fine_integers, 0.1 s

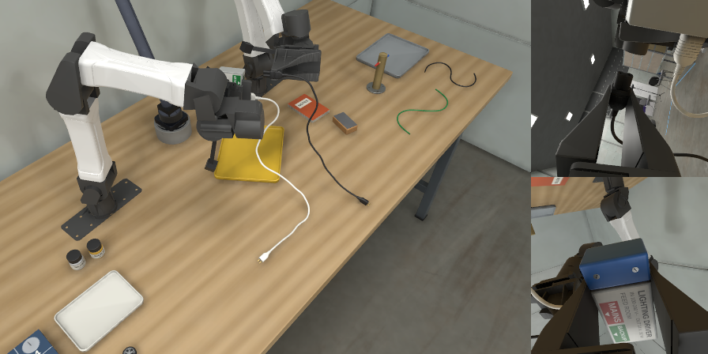R 241 -13 216, -49 83 -28, -87 -50 3, 55. L 303 69 294, 46 -85 26, 15 -21 -97, 19. Camera 793 -588 865, -41 53 -74, 79 62 0
24127,-1254,21588,-18367,10951,14029,5479,30312,6863,29408,-3899,16497,-21323,1897

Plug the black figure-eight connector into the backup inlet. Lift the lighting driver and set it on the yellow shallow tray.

24105,-1264,21612,-18321,10956,14098,4479,29679,6613,29838,-3839,16359,-21409,894
